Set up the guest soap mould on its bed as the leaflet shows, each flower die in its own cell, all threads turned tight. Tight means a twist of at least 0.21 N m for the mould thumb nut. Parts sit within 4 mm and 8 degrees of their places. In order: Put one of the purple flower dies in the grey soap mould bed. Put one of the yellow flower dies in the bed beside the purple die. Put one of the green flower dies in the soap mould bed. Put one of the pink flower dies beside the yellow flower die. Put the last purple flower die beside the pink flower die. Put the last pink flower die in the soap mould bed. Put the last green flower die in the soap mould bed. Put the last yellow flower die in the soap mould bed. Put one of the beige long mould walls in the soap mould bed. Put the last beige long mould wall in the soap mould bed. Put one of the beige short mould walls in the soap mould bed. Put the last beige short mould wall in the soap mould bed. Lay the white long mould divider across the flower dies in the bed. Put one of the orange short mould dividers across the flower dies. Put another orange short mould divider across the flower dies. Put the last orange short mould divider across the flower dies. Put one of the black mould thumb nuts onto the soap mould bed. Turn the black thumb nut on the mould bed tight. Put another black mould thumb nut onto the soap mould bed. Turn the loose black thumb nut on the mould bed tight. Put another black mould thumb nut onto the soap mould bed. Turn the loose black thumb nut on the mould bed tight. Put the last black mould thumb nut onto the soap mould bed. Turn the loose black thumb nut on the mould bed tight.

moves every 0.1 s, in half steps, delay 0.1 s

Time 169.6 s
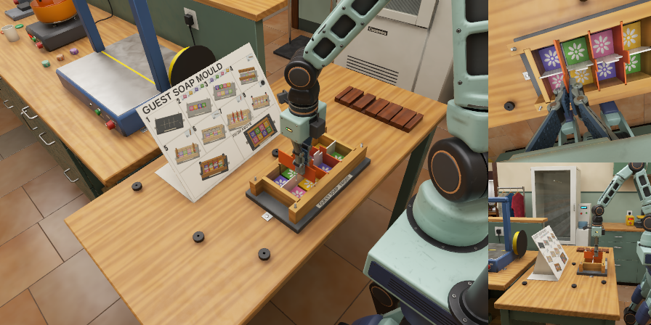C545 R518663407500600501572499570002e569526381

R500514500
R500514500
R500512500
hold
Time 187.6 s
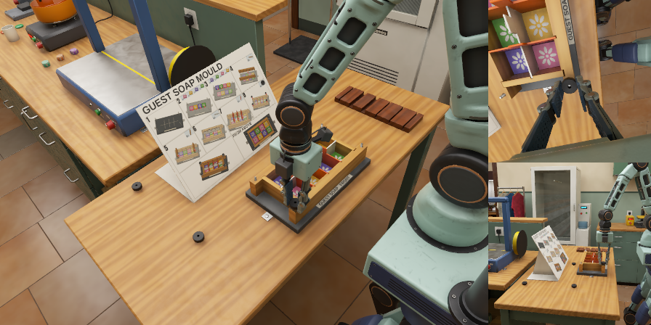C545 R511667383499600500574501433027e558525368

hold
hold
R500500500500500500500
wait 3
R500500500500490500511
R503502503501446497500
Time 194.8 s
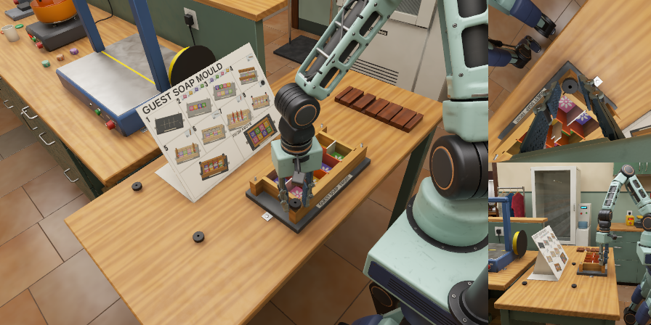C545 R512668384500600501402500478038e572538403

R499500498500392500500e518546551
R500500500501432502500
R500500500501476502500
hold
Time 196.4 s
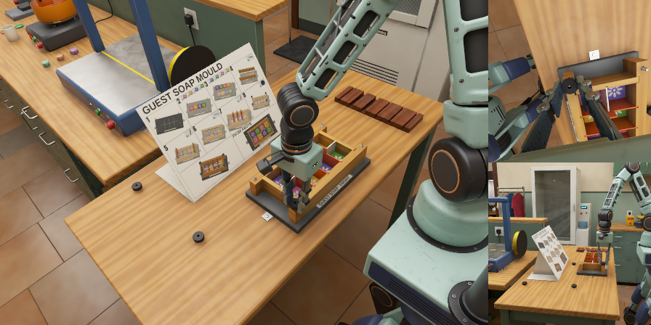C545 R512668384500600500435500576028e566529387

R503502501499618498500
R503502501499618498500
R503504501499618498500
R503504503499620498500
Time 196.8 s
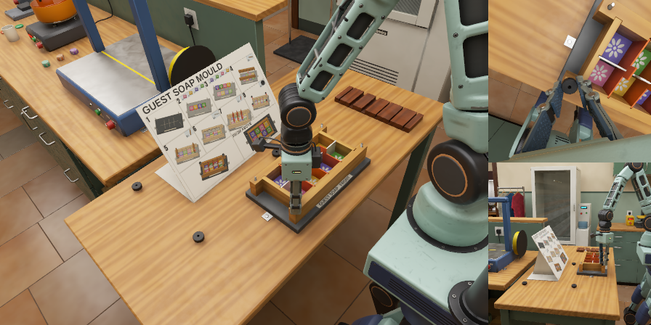C545 R512668383500600500519500598028e562527379

R503504503499618498500
R503504503501616497500e490500484
R505504502501618497500
R505504502499616498500
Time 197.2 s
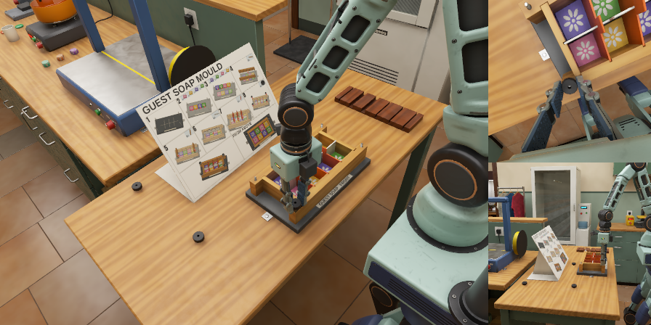C545 R512668383500600500589500545028e560526374

R505504502501616497500
R505504502501616497500
R506504504501600497510
R506504504499520498500
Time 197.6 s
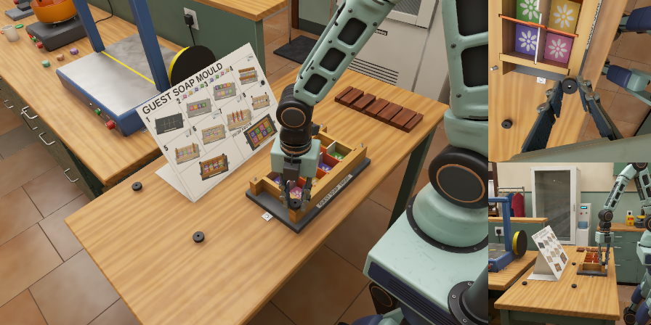C545 R512668383499600500591501460028e558525369

R504504501499430498500
R502502499500388500500
R499500498500380500500e509502525
R498500501500382500500
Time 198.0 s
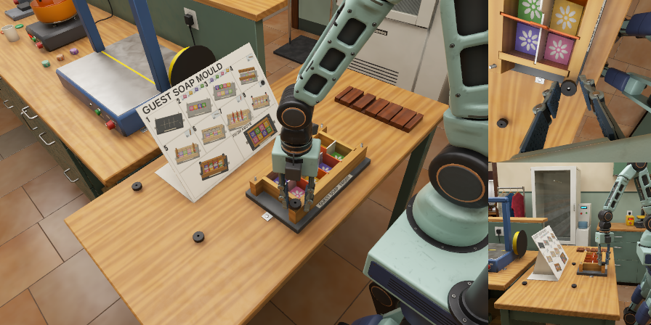C545 R512669384500600500597500475038e558525370

R498502501500382500500
R499500498500382500500
R500500500498384501500
R500500500498382501500
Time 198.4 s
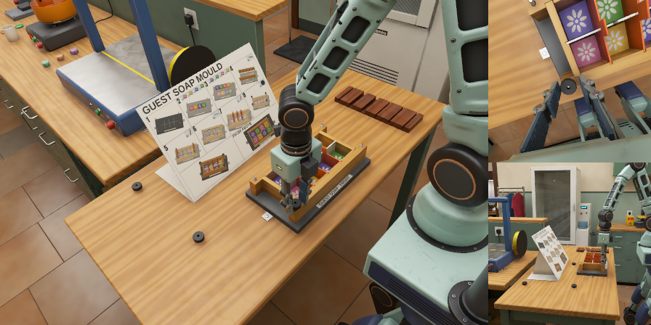C545 R512668384500600501572499570038e560526375

R500500500500384500500e514508533
R500500500500384500500
R500500500500384500500
R498500501500382500500
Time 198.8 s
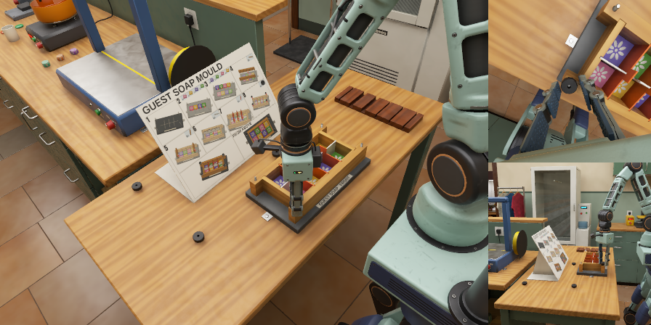C545 R512669384500600500502500600038e563528382

R500500500500384500500
R500500500499382503500e522520550
R500500500500386500500
R500500500500382500500
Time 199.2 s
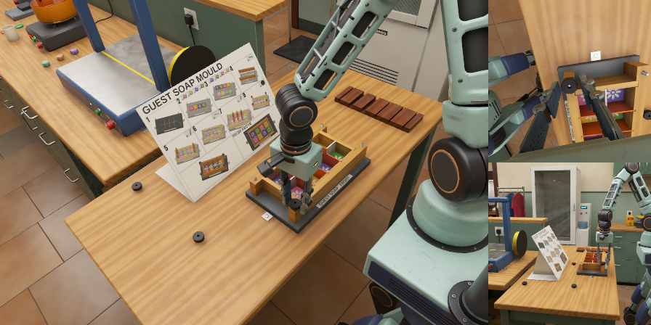C545 R512669384500600500416500555038e567531391

R497500499501382502500
R500500500501384502500e524538557
R500500500500384500500
R498500501500382500500
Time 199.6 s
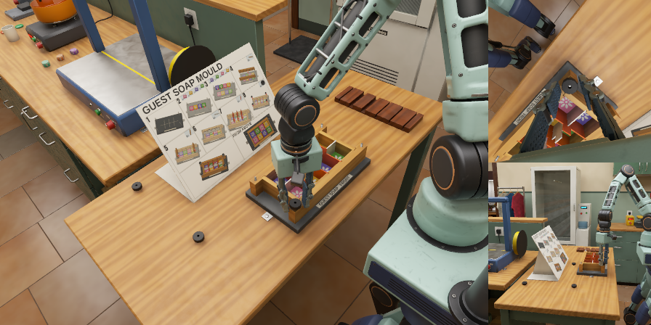C545 R512669384500600501405500469038e572538403

R500500500500398500485
R502500499500484500500
R500500500500570500500
R501500502500610500500
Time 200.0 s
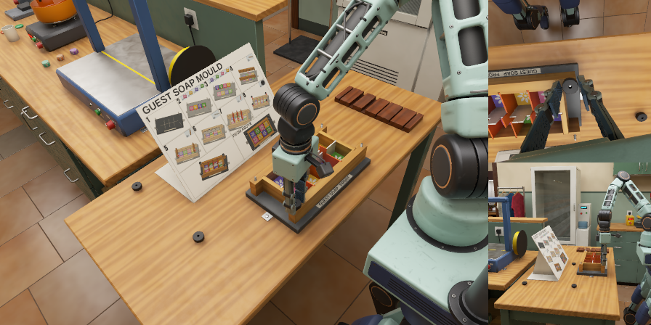C545 R512669384500600500437500422030e575544411

R501500502500620500500
R503500501499618498500e479464446
R503500501499620498500
R503502501499620498500
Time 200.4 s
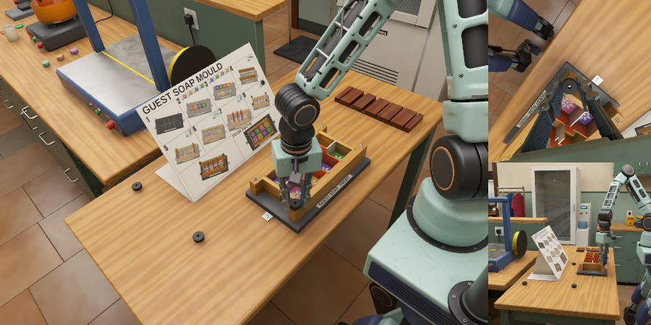C545 R512669384500600500400500496028e571536400

R503502501501618497500
R503502501501618496500
R503502501499618496500e480486461
R503502501499616498500
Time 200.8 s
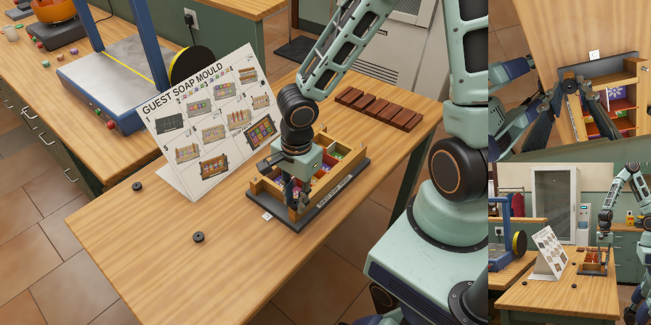C545 R512668384500600500436500577028e566530387

R503502501499618498500
R503502501499618498500e486492471
R503502501501616497500
R503504503499618498500
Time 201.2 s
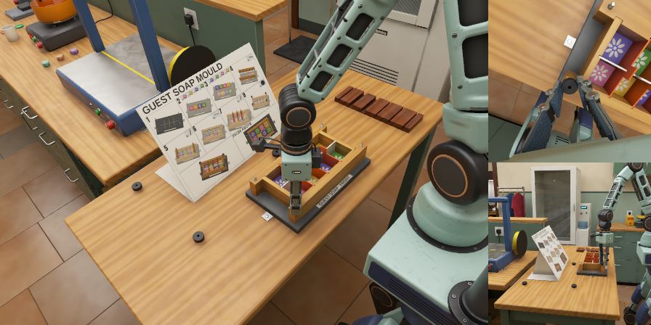C545 R512668383500600500519500598028e562527380

R505504502499618498500
R505504502501620497500
R505504502501618497500
R505504502501618497500e491500486
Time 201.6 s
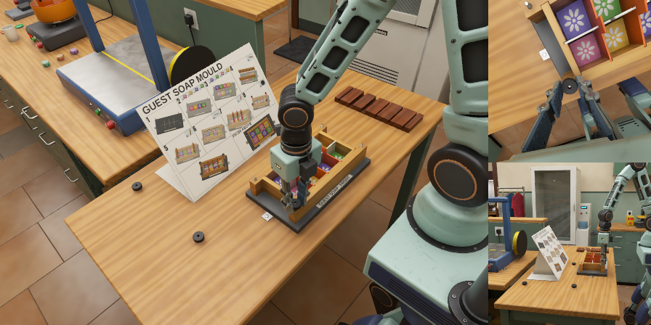C545 R512668383499600500589500546028e559526374

R505504502501618497500
R505504502499618498500
R506504504499610498500
R506504504501566497500
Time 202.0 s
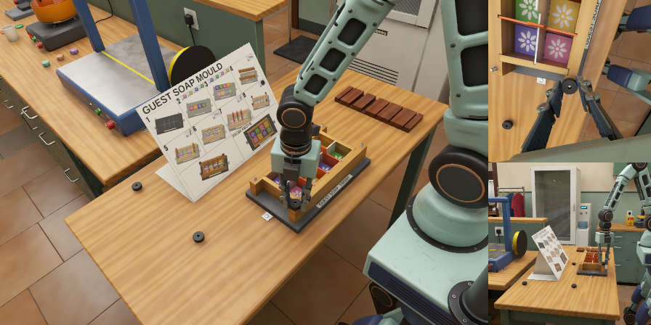C545 R512668383499600500591501459028e558525370

R506504504501524497500
hold
hold
R501500502500500500500
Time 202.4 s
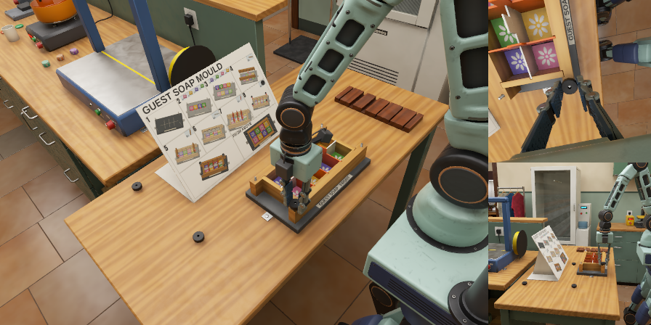C545 R511668383499600500575501434028e557525368

hold
hold
hold
R500500500500500500500
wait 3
R503502501499448498510
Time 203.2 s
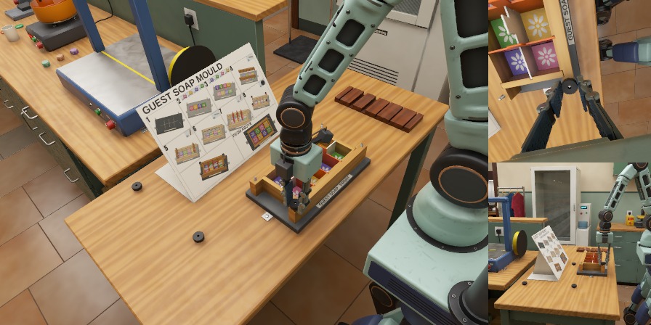C545 R511668383499600500574501433028e557525368

R505504502499398498500
R503504503499382498500
R503500501500382500500
R500500500500382500500
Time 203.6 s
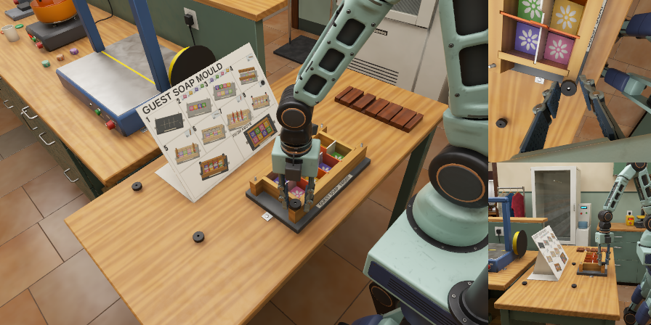C545 R512669384501600500599500487039e558526371

R500502500498382501500
R498502501498382501500
R498502501498382501500e511506532
R496502499498382501500
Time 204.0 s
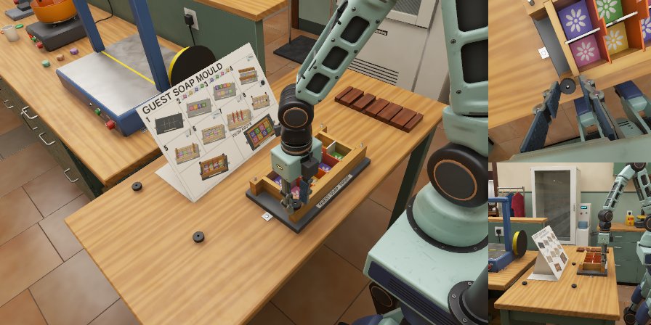C545 R512668384501600500579499561039e560526375

R496502501499382503500
R498502501501384502500
R500502500500382500500
R499500498500382500500e518514545
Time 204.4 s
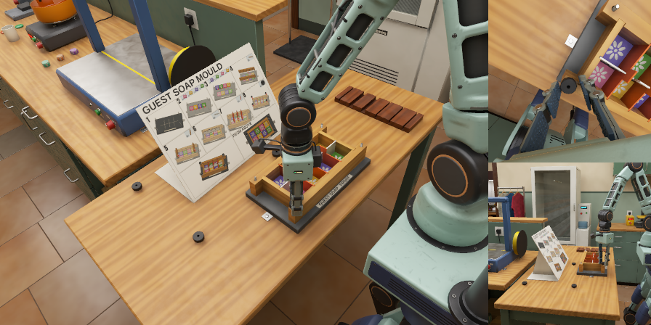C545 R512669384500600501490499600039e563527381

R500500500498384501500
R500502500498382501500
R498500501500384500500
R498500501501382502500
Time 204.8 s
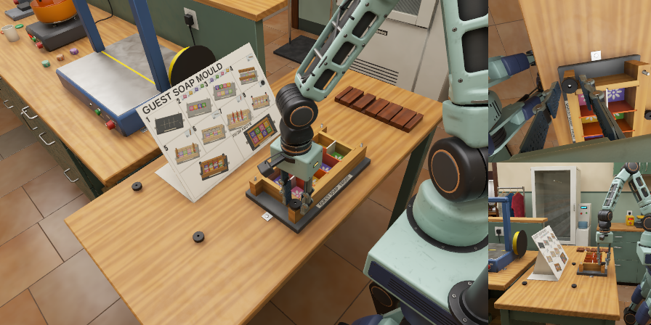C545 R512669384501600500416500555039e567531391

R500500500501382502500
R502500499500382500500
R500500500500384500500e521542560
R498500501501384502500
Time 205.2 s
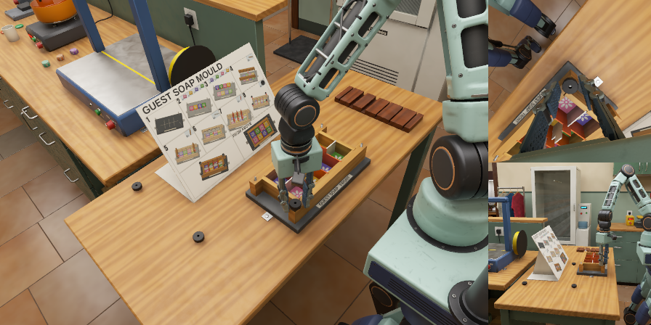C545 R512669384500600500402501478039e571537402

R500500500501400502461
R500500500500482500500
R500502500499572498500
R501500502499612498500
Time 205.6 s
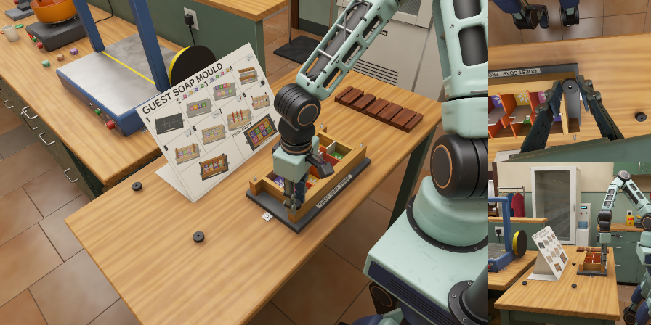C545 R512669383500600500438500422029e574544410

R501502502500618500500
R503502501501618497500e478464444
R503502501501620497500
R503502501501620497500
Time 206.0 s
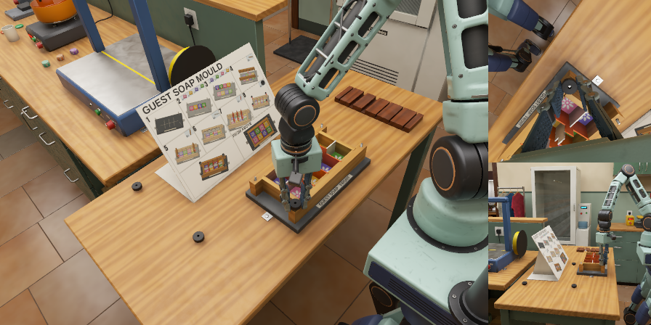C545 R512669384500600500400500496028e570535399

R503502501499618498500
R503502501499618498500
R503502501499620496500e478488463
R503502501499622496500
